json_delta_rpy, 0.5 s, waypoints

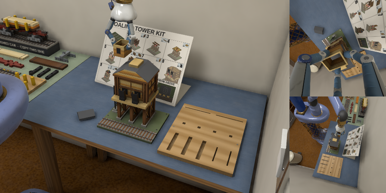R 458 -305 283, -6 0 -100, 48 -88 -3, 44, tips 0 -32 146, 23 13 145, -27 15 146. Base. Camera -432 -792 733, 76 34 -56, 42 -91 1

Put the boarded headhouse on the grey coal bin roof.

{"arm": {"position": {"x": -23.3, "y": -67.0, "z": 8.1}, "rotation": {"roll": -0.2, "pitch": 0.2, "yaw": 0.0}, "grip": 0.20, "thumb": {"thumb_x": 0.0, "thumb_y": 10.3, "thumb_z": -3.1}, "index": {"index_x": 0.0, "index_y": -1.0, "index_z": 0.0}, "middle": {"middle_x": 9.5, "middle_y": -12.4, "middle_z": -5.0}}, "base": {"forward": 0.0, "left": 0.2, "turn_left": 0.0}}
